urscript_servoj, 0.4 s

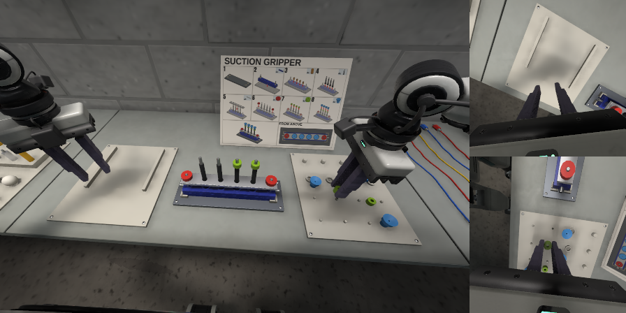R joints 100 58 -95 118 -84 90 -30, 397 -244 75, 1 0 -100, 100 -1 1, 20. L joints 102 76 -94 112 96 -97 -109, 396 377 99, 0 0 -100, 57 -82 0, 38. Torso joints 335. Base. Head 3 47. Camera 149 4 445, 68 4 -74, 6 -100 0
servoj([1.7429, 1.0172, -1.6637, 2.0670, -1.4692, 1.5698, -0.5172]) # right
rq_move(216) # right
servoj([1.7879, 1.3206, -1.6369, 1.9481, 1.6740, -1.6859, -1.9003]) # left
rq_move(179) # left
set_torso([0.335])
set_base([0.000, 0.000, 0.0000])
set_head([0.0588, 0.8264])

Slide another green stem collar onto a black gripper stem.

servoj([1.8884, 0.8181, -1.6013, 1.9742, -1.2910, 1.6703, -0.3964]) # right
rq_move(255) # right
servoj([1.7888, 1.3204, -1.6363, 1.9476, 1.6748, -1.6872, -1.9005]) # left
